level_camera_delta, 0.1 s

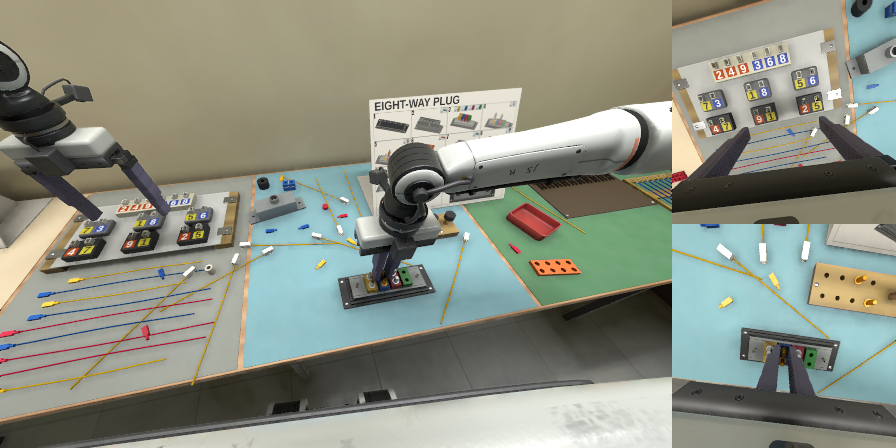R 99 434 231, 0 100 0, 98 0 18, 15. L -432 338 322, 0 100 0, 100 0 10, 128. Base. Head -6 50. Camera 485, 0 76 65, 100 0 0

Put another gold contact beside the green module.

R500488501500500500500 L500500500 E500500
